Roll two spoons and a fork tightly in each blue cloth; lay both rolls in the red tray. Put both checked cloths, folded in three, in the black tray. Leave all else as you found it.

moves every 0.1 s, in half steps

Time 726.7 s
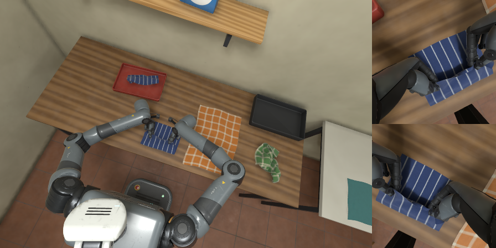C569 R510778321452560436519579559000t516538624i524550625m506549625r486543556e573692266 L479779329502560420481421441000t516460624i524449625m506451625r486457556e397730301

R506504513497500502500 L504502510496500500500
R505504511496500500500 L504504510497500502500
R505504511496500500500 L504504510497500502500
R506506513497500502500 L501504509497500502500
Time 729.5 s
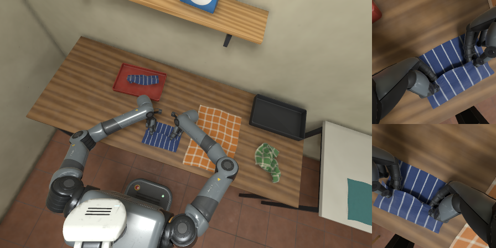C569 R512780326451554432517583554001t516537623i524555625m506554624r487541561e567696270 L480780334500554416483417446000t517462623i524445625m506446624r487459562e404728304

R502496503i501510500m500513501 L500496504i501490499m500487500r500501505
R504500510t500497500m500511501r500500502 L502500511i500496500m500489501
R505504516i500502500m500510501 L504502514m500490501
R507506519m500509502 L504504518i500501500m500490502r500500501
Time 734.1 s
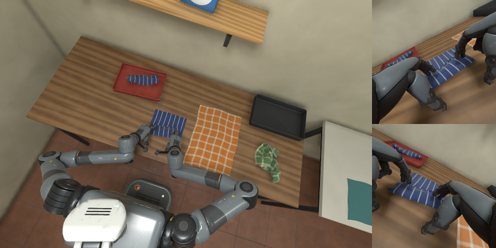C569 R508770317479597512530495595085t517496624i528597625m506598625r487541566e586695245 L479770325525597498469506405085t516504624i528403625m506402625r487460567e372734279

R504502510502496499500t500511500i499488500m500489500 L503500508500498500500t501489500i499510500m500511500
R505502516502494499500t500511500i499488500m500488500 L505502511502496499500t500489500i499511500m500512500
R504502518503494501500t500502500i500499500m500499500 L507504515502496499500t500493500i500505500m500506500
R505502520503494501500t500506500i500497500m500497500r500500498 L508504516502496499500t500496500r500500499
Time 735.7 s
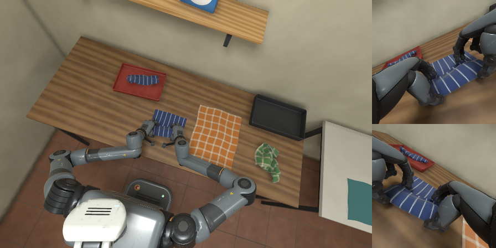C569 R512775332478597513513490599058t517510624i527584625m506584625r487540567e585695249 L484776336526596505480511403055t517489624i527417625m506417625r487459567e380738282

R500520504 L501518502
R501520502 L500518500
R500520500 L500518500
R500518500 L499516498
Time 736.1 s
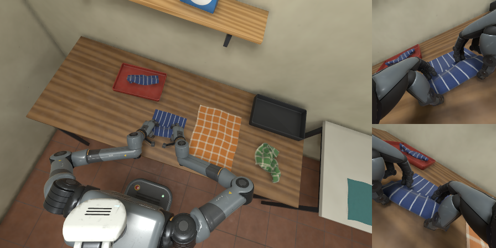C569 R512780332478597513513490599058t517510624i527584625m506584625r487540567e584698249 L484780336526597505480511403055t517489624i527417625m506417625r487459567e380739281

R499516498 L500514500
R500512500 L500510500
R500508500 L499510498
Lm500502500
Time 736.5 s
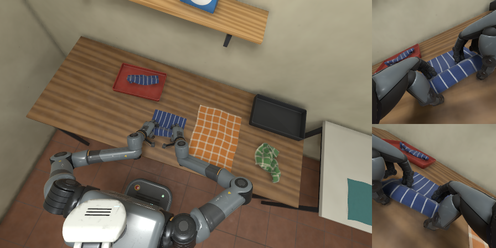C569 R512782332478597513513490599059t517509624i527585625m506584625r487540567e583700249 L484782336526596506480511403056t517489624i527417625m506416625r487459567e381740280

hold
L498504501m500502500
Lm500502500
Rt500503500i500497500m500497500 Lt500498500i500502500m500501500
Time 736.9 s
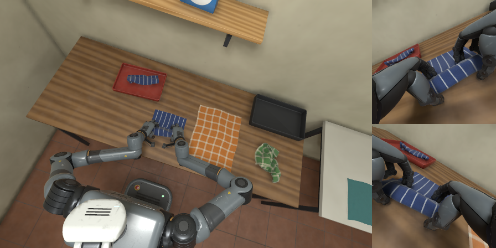C569 R512782332478597513513490599059t517509624i527585625m506584625r487540567e583700250 L484782336526596506480511403056t517489624i527417625m506416624r487459567e381740280

R502504499t500508500i499492500m500491500 L500502500t500492500i499508500m500500501
R501504497t500512500i499488500m500488500 L499502498497502499500t500488500i499512500m500500501
R501502497500502500500i499488500m500488500 Lt500497500i500504500m500501500
R502502496500504500500t500511500i499489500m500489500 L499502498497502502500t500497499i500501499m500506499r500500499
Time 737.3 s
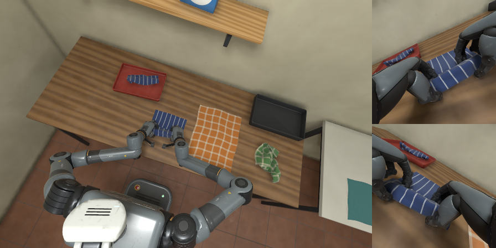C569 R512782332478597512513490599039t517518624i526574625m506573625r487540567e583700249 L484782336526596505479511403043t517480624i526426625m506416625r487459567e380740280

R502502496t500510500i499495500m500494500 L501502497t500496499i500502499m500508499r500500497
R501502494500502500500t500503500i500498500m500499500 L501502497498502501500
R500502496500502500500t500505499i500496499m500496499r500500499 Li500503500m500504500r500500497
R500502496500502500500t500507498i499493499m500493498r500500497 L499498498498502501500t500496500i500502500m500504500r500500497
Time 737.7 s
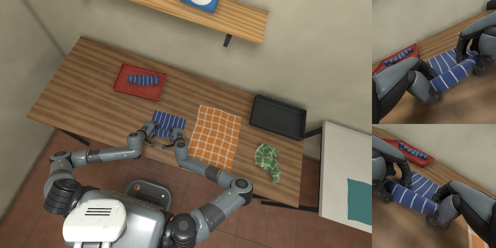C569 R512782331478597513515490598029t517523624i526569625m506568625r487540566e584700249 L484782335525597503478509403037t517479623i526428624m506422624r487459563e380739281

L500498500497502499500i500502500
R501500497498502501500r500500497 Li500502500r500500497
R500500496i500495499r500500497 L501502502498502501500i500502500m500504499r500500497
R500500496500502500500t500506499r500500497 L499502503t500498500m500503500r500499498
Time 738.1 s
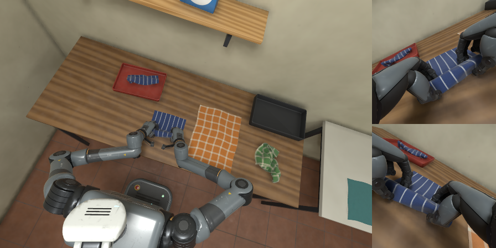C569 R512782330477597513517491598024t517525623i525566625m506564624r487541563e584700248 L484782335525597502476508403034t517477623i526429624m506424624r487459560e380739281

R501500497500502500500i500495499r500500497 L500502504498502501500t500498500m500503500r500499500
Rm500497499r500500497 L500500504t500497499i500501500m500503500
R500500500499502498500 Lt500495499i500502500m500504500
Rr500501498
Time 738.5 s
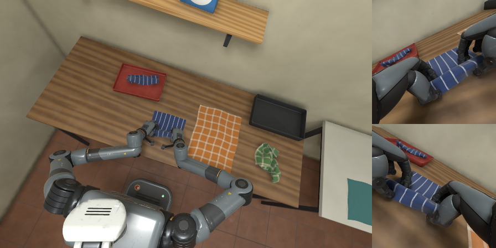C569 R512782329478597513518491598023t517525623i525566625m506563624r487541559e584700248 L484782336525597501476507403029t517475623i526431624m506427624r487458560e380738282

Li500502500r500500499
Rr500501499 Lt500496499m500503499
Li500502499m500504499
Lt500495499r500500499
Li500501500
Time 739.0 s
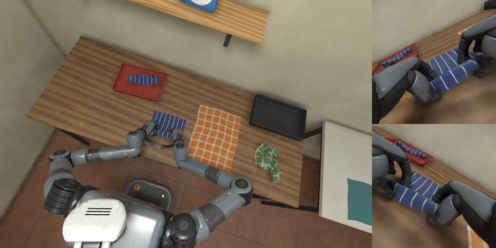C569 R512782329478597513518491598023t517525623i525566625m506563624r487542558e584700248 L484782336525597501476507403028t517475623i525433624m506427624r487458559e380738282

hold
hold
hold
Lt500496500
hold
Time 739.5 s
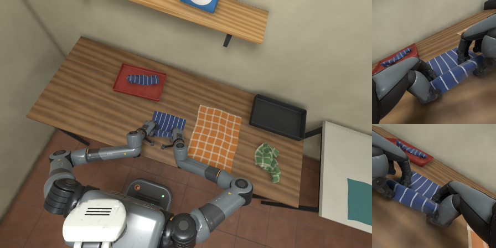C569 R512782329478597513518491598023t517525623i525566625m506563624r487542558e584700248 L484782336525597501476507403028t517474623i525433624m506427624r487458558e380738282

Lt500497500
Lt500498500m500503500r500500501
Lr500500502
R500500500497500502500 L501502502497502499500t500496499i500501500m500504499r500501503
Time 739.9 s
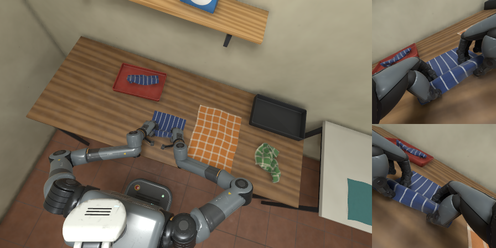C569 R512782329478597513518491598023t517525623i525566625m506563624r487542558e584700248 L484781336525597501475507403027t517474624i525434624m506427625r487458560e380738282

R501500502489500502500 L503500505489502502500t500494499i500502500m500505499r500500501
R500498504483500503500e495468522 L503500508482500504500r500500499
R500496504479502504500 L504498510480500505500r500499498
R501496506477502505500 L504498510480502505500
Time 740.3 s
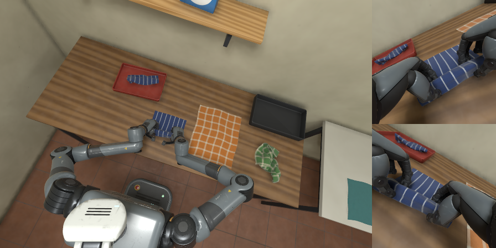C569 R513781330475597500519505598023t517525623i525566625m506563624r487542558e583695252 L485781337522597489475495403027t516475624i525435624m506429624r487458559e382737286

R499496506479502504500 L503498508478502506500t501493499i500501500e513482529
R499496506479502504500 L500498504478500506500r500500499e512484528
R499496506479500504500 L500498504480500505500t501495499m500503500
R501496506479500504500r500500501 L502500503480502505500r500500501
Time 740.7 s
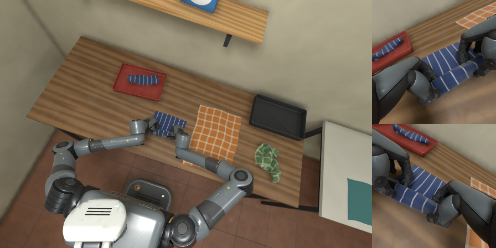C569 R512781330472595487520519596023t517525623i525565625m506563624r487542558e580689257 L485780338518595476475481405026t516475624i525435624m506429624r487458558e385734291

R501496506479502504500 L503500505480502505500r500501502
R501496506479502504500t501504500m500498500 L502500503480500505500
R501496506479502504500r500500501 L502500503480500505500
R501498506479502504500 L500500504480500505500t501494499m500503499r500500501
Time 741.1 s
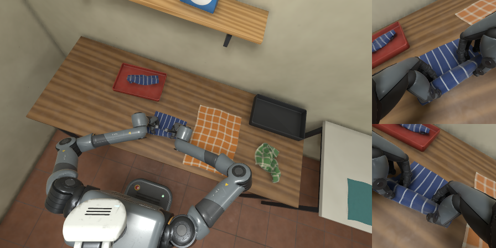C569 R513780331469590471521536591022t517525624i525564624m506563624r487542559e577684262 L485780339514591460476464410026t517475624i525435624m506429625r487459560e389732296

R500498507479502504500r500500501 L500500504480502505500
R500498507479500504500t500503500i500498500r500499502 L503498505480502505500t500495499
R500498504479500504500r500499503 L503498505480500505500
R500498504482502504500t500502499 L502500503482500504500
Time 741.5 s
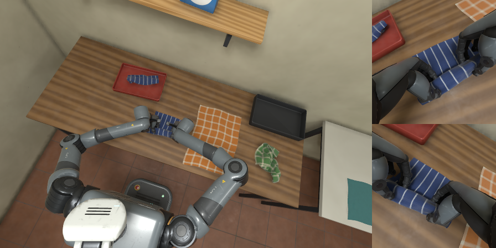C569 R513779332465584458520550584023t516524624i525564625m506563624r487541562e573682266 L485779339510584447477450417026t516475624i525435624m506430624r487459561e393730299

R499498503489502502500t500503499m500498500r500500502 L501500502
Ri500498500r500500502
R500498500500500500500 L500498500500500500500
Rr500500502
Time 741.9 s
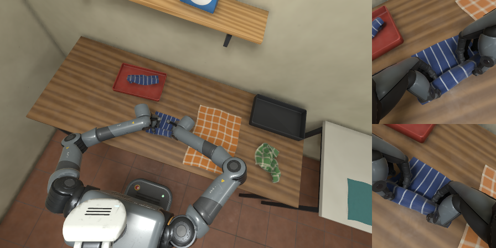C569 R513779332465582456520553582022t516524624i525563625m506563625r487541564e572683267 L485779339510582444477447418026t516475624i525435624m506430624r487459561e395730300

hold
hold
hold
hold
R501498502512500497500t501502500i500499500m500499500 L500498504512500497500t501496499i500499500m500502500
